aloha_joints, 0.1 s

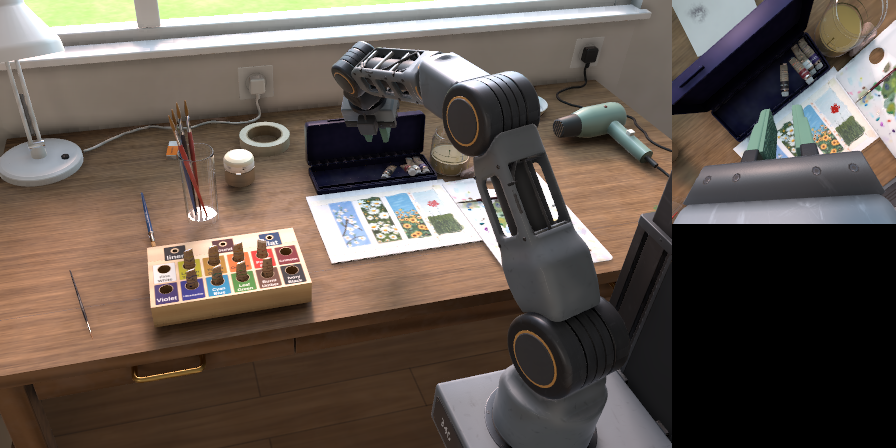R joints 76 36 73 -30 59 55, 121 -594 139, -35 -34 -87, -85 50 15, 22. Torso joints 331. Base. Camera 524 496 794, -23 -76 -61, -96 27 3
[1.333, 0.632, 1.267, -0.520, 1.027, 0.956, 0.24, 0.331, 0.000, 0.000, 0.000]

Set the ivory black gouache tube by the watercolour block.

[1.386, 0.782, 1.119, -0.535, 1.068, 0.988, 0.24, 0.331, 0.000, 0.000, 0.000]
